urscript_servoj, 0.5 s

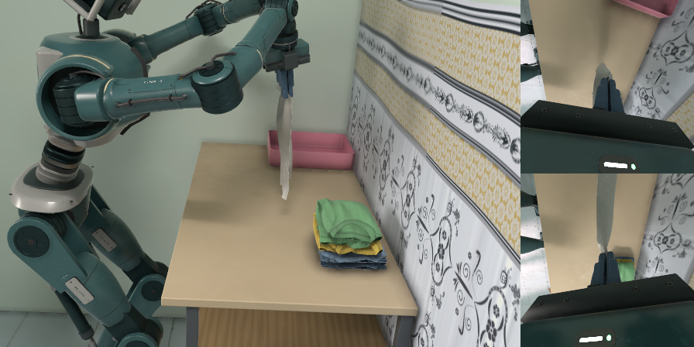R joints 101 22 -69 83 -85 102 -44, 505 -56 337, 16 20 -97, 94 27 21, 2. L joints 114 30 -88 85 101 -99 -36, 508 129 335, 18 0 -98, 98 -5 18, 2. Torso joints 345. Base. Camera 341 -1385 646, 8 93 -37, 100 -6 6
servoj([1.7693, 0.3892, -1.2089, 1.4422, -1.4893, 1.7737, -0.7682]) # right
rq_move(250) # right
servoj([1.9887, 0.5197, -1.5337, 1.4884, 1.7669, -1.7357, -0.6312]) # left
rq_move(251) # left
set_torso([0.345])
set_base([0.000, 0.000, 0.0000])

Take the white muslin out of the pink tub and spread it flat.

servoj([1.7692, 0.3894, -1.2088, 1.4426, -1.4897, 1.7734, -0.7673]) # right
rq_move(255) # right
rq_move(255) # left
set_base([0.000, 0.000, -0.0001])
